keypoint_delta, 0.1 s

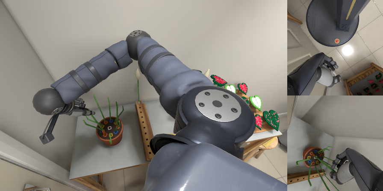R -232 487 331, 55 76 35, -81 41 41, 0, tips 14 26 124, 21 43 117, 5 35 97, -9 33 67, -20 34 63. L -51 1042 -416, 22 59 -78, 9 -80 -59, 21, tips 15 -29 124, 21 -64 125, 4 -65 125, -12 -65 122, -28 -67 109. Base. Head -56 49. Camera 1636, 0 75 66, 100 0 0

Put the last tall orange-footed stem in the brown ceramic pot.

R500506500500500500500500500t500507498i500498499m500499499r499500500l501500500 L500500500501496497500504503t500500500i500500500m500500501r500500500l500500500 B500500500
